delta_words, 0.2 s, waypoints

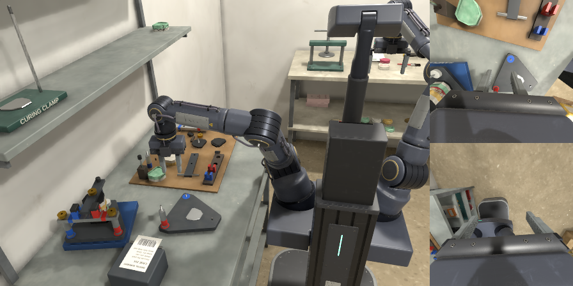R 633 487 1247, 0 100 0, 96 0 -27, 110. L -194 653 905, 0 100 0, 100 0 -9, 42. Base. Camera 799, -4 53 85, 100 7 0

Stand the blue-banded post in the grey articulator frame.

R right 0 tipaway 0 L left 24 up 4 away 60 ccw 18 B500500500
